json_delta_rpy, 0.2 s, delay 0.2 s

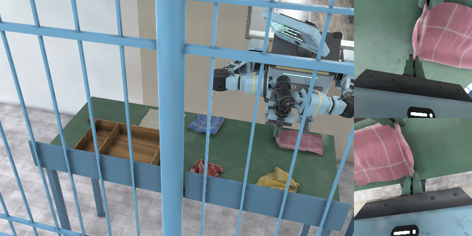R 403 -76 67, 4 2 -100, 3 -100 -2, 3. L 515 -71 67, -1 -4 -100, -2 100 -4, 3. Base. Camera 2028 -111 1170, -78 -24 -58, -29 96 0

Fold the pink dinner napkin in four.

{"right": {"position": {"x": -0.9, "y": 18.6, "z": 9.3}, "rotation": {"roll": -0.9, "pitch": -0.1, "yaw": 0.0}, "grip": 0.00}, "left": {"position": {"x": -0.6, "y": 19.0, "z": 9.5}, "rotation": {"roll": -1.5, "pitch": -0.5, "yaw": 0.0}, "grip": 0.00}}
